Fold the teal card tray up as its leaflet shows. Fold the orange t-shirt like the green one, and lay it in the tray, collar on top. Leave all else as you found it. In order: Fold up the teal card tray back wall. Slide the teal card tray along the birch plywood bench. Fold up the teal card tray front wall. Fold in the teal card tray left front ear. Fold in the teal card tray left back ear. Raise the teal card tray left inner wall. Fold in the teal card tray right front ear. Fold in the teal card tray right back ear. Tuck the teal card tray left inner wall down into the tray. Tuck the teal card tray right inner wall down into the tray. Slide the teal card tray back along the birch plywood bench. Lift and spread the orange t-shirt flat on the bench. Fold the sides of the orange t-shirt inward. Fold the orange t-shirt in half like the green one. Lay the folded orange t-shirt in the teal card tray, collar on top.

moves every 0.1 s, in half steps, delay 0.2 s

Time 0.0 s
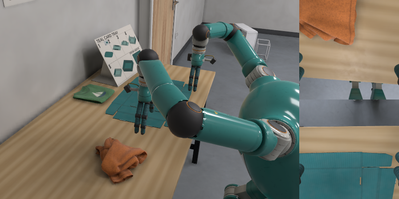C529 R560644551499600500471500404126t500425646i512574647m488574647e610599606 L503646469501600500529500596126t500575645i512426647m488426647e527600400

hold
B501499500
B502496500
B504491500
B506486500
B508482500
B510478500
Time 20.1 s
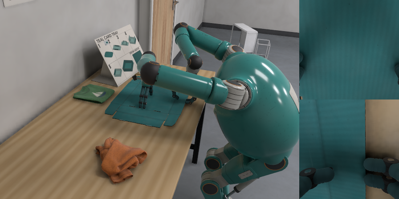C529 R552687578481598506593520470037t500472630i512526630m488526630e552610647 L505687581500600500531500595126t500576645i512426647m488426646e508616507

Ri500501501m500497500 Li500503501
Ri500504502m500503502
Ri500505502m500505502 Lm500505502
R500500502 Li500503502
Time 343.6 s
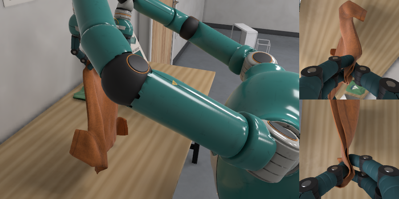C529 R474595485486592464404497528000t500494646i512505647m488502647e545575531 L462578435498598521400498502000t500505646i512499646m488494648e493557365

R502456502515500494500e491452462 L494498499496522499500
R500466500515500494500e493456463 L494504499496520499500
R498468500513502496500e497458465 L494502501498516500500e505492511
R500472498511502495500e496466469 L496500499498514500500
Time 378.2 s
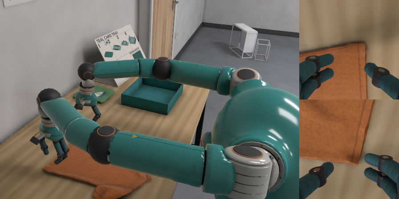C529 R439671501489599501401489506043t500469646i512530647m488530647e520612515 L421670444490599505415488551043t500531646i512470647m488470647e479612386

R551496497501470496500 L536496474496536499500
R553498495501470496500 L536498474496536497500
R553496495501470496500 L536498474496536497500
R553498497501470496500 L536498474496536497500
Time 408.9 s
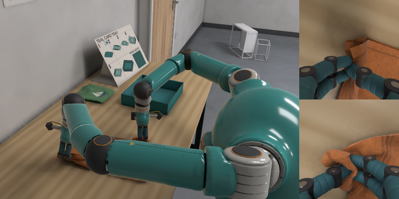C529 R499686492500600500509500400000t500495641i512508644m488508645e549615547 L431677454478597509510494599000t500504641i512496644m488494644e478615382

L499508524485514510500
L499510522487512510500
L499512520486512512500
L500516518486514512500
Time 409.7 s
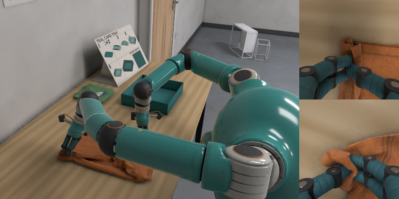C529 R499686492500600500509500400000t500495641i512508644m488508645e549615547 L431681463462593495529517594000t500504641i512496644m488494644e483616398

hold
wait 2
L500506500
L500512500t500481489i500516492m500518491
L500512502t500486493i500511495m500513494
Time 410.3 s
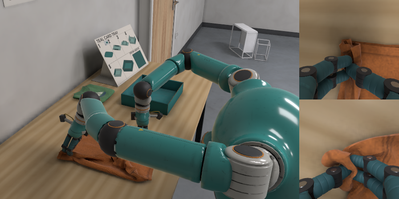C529 R499686492500600500509500400000t500495641i512508644m488508645e549615547 L431682463462592494529518594000t500504641i512496644m488494644e483616399

Lt500488495i500510496m500511495
L500500502t500493497i500506497m500508497
L500500502t500503501i500497500m500499500
Lt500511503i500491502m500493501
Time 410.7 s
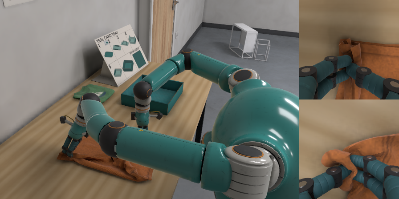C529 R499686492500600500509500400000t500495641i512508644m488508645e549615547 L431683463462592494529518594000t500504642i512495645m488493645e484617400

L500500502m500492501
L500492502506500497500t500511503i500491502m500491501
L498482500513500496500t500506502m500495501
L494478497515500496500t500503500i500497500
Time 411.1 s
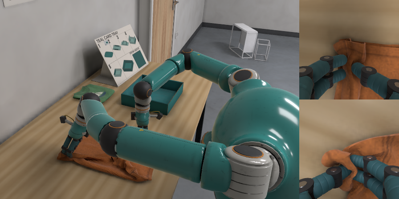C529 R499686492500600500509500400000t500495641i512508644m488508644e549615547 L431683464462592495529517594009t500514645i512488646m488487646e484617400

L496478497515500496500t500501500i500498500m500499500
L498478500515500496500
L496480497515500496500
L496488499
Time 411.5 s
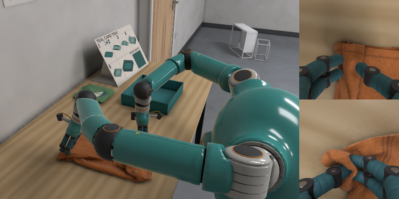C529 R499686492500600500509500400000t500495641i512508644m488508645e549615547 L430678464465594505529506596017t500518645i512484647m488484647e481615394

hold
hold
L500500500
hold
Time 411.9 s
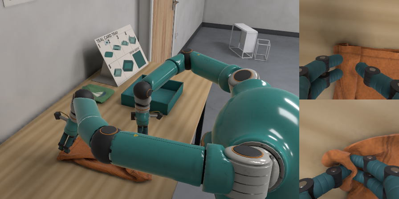C529 R499686492500600500509500400000t500495641i512508644m488508645e549615547 L430676464466594510529500596017t500518645i512483647m488484647e480614390

hold
R498492498502504500500 L499484474505500495500
R499480494504506499500 L499468447508502489500
R498474488506508499500 L497462435508502487500
R498476488508510499500m500480490 L498466437508500487500t500503500i500498500m500497500
R496478487508512497500 L497476445508500489500
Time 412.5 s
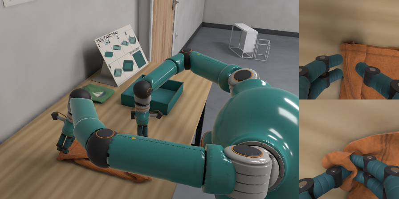C529 R499684491501600501506501400000t500496641i512508644m488508645e548614546 L430673458470595512530497595017t500518645i512483647m488484647e478612383

R496478485508512497500 L498490451505502491500t500504500i500496500m500496500
R494480483508512497500 L496500451505502493500t500503500i500496500m500496500
R492480481510512497500i500481491 L496498451505500493500t500503500i500496500m500496500
R493482477510512497500 L498498453503500492500t500504500i500496500m500496500
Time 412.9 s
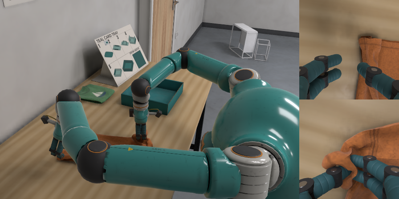C529 R499679488503600507498507400000t500495641i512508644m488508645e544612543 L429668446478596518530489595022t500521646i512481647m488481647e476611370

R493486477508512497500 L496498453503500492500i500496500m500496500
R493490477508512497500t500521487i500481490 L496498453505502493500t500505500i500495500m500495500
R493490477510514497500 L496498451505502493500
R491492475510514497500 L498500451505500493500t500505500i500495500m500495500
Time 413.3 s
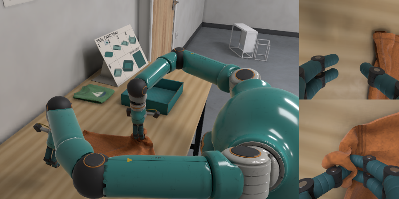C529 R497676484506599514489514402000t500495641i512507645m488508645e537611537 L429667436483596521529485594031t500525646i512476647m488476647e476611360

R492494473510514499500 L498498457505500493500
R492496473510514497500 L497500473
R491496475510514497500
R492498473510514497500e471488460
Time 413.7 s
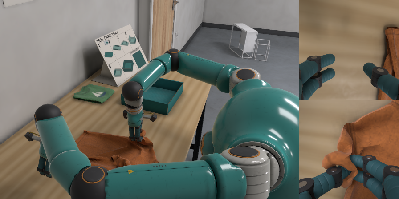C529 R495674479509597520479522405000t500495641i512507645m488508645e530610530 L428667426488596525529480594041t500530646i512471647m488471647e477612350

R492500473510514497500e473480460
R492502473510514497500e475480458 Le500492500
R491506475510514497500e477492459
R491510477510516497500e479500461
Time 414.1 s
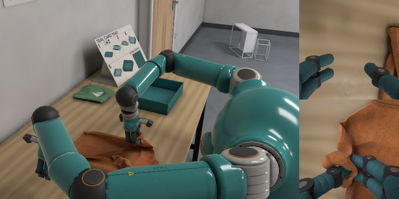C529 R494673473514595527470530409000t500495641i512507645m488508645e524608522 L428667425489596525529479594043t500531646i512470647m488470647e478612349

R491514477510516497500e478494455
R491514477510514497500e478488451
R491512477510514497500e482496455
R493516479510516497500e483508457
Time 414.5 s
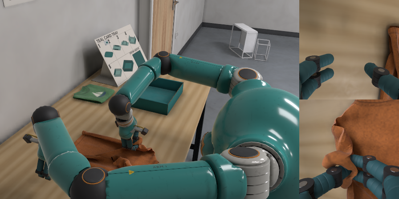C529 R492676468520592532461538416000t500495641i512507645m488508645e519607512 L428667425489596525529479594043t500531646i512470647m488470647e478611349

R494518481510516497500e484504455
R494520481510516497500e486496454
R494520483510516499500e487504458
R495512489506510499500
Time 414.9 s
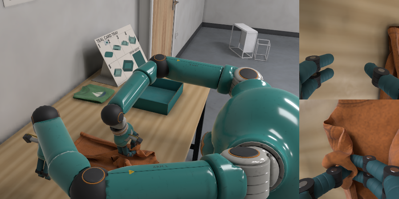C529 R491679463526589537452546425000t500495641i512507644m488508645e515606503 L428667425488596525529479594043t500531646i512470647m488470647e478611349

hold
hold
hold
hold
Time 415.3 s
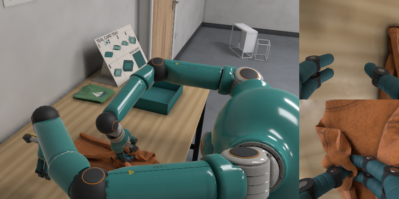C529 R490682461531587540448550431000t500495641i512507644m488508645e513607497 L428667425489596525529479594043t500531646i512470647m488470647e478611349

R497502494
R495504489
R496506487
R494506487500500502500t500519489i500483491m500482491
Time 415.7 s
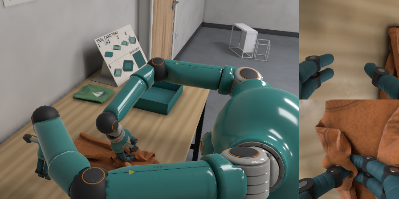C529 R490682460530587539448550431000t500495641i512507644m488508645e513607496 L428667425489596525529479594043t500531646i512470647m488470647e478611349

R493504489495500505500t500515492i500486493m500485493
R495504493489500509500t500513493i500487494m500486494
R496504497480498513500t500508496i500492496m500490496
R498502498475496519500t500497501i500501500m500500499
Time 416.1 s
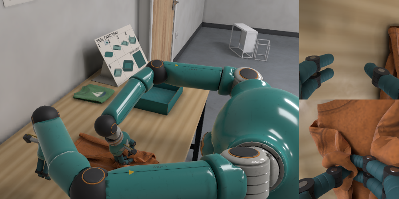C529 R488683458529588538447548430000t500495641i512507645m488508645e513608495 L428667425489596525529479594043t500531646i512470647m488470647e478611349

R500498498473496521500t500489504i500507502m500507501
R501500496471496520500t500487504i500508502m500508501
R497500494469496520500t500485504i500511502m500511502e526494562
R495498493469494520500t500493501i500506501m500506501
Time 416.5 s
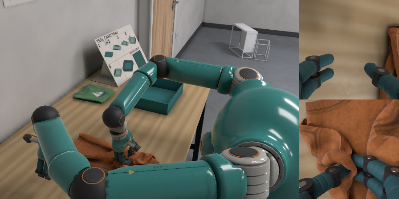C529 R488683457516596523444528422000t500492643i512509645m488510645e516607505 L428667425489596525529479593043t500531646i512470647m488470647e478611349

R495494491469494520500t500495500i500506500m500505500
R495496489469496520500m500503500
R494494487469496520500t500498500i500503500m500503500
R494496487469496520500i500502500
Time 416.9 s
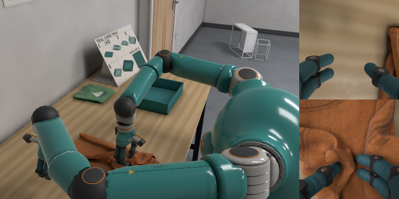C529 R486683454500600501445501417022t500479646i512519647m488519647e522607518 L428667425489596525529479593043t500531646i512470647m488470647e478611349

R494494487469496518500t500499500
R492490487472494514500
R489476489480492512500
R485466494489492509500
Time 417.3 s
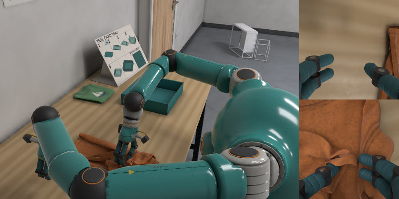C529 R485681451486597478449474418026t500478646i512521647m488521647e529610529 L428667425489596525529479594043t500531646i512470647m488470647e478611349

R474464517495494507500
R460466543499498508500e519480521
R454466556501500510500e521478521
R454470558500498512500
